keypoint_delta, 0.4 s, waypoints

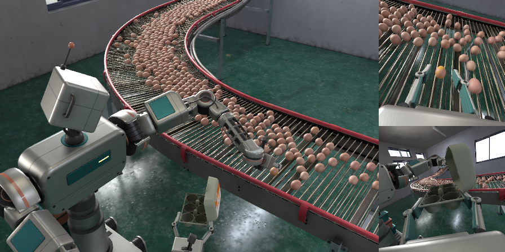R 1 1027 990, 17 0 99, 99 1 -17, 103. L 384 1156 1470, 49 65 59, 77 0 -64, 63. Camera 2061, -1 53 84, 100 2 0

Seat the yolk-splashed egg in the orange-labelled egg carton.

R500500500504499499495499501 L514562515497499503504499497
